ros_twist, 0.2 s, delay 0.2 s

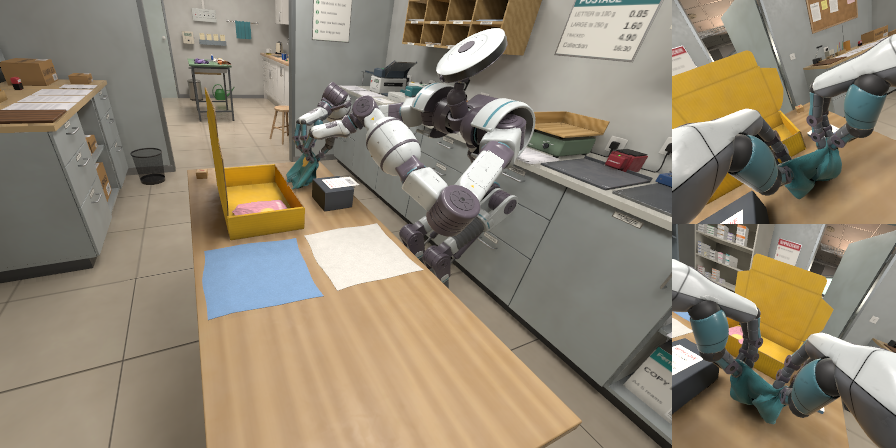R 735 -146 127, 17 27 -95, 97 14 22, 0, tips 18 56 150, 35 66 154, 5 70 155. L 739 -48 126, 17 -26 -95, -97 13 -21, 2, tips 23 -48 152, 30 -72 154, 6 -71 154. Base. Camera 1143 1017 525, -37 -77 -52, -92 39 7

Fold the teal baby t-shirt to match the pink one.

right_twist: {linear: {x: 0.056, y: -0.004, z: 0.068}, angular: {x: -0.04, y: -0.05, z: -0.01}}
right_gripper: {position: 0.000}
right_thumb: {thumb_x: 0.000, thumb_y: 0.000, thumb_z: 0.000}
right_index: {index_x: -0.001, index_y: -0.005, index_z: 0.001}
right_middle: {middle_x: 0.000, middle_y: 0.000, middle_z: 0.000}
left_twist: {linear: {x: 0.058, y: 0.005, z: 0.070}, angular: {x: 0.03, y: -0.05, z: -0.03}}
left_gripper: {position: 0.001}
left_thumb: {thumb_x: 0.000, thumb_y: 0.000, thumb_z: 0.000}
left_index: {index_x: 0.000, index_y: 0.000, index_z: 0.000}
left_middle: {middle_x: 0.000, middle_y: 0.000, middle_z: 0.000}
cmd_vel: {linear: {x: 0.000, y: 0.000}, angular: {z: 0.00}}
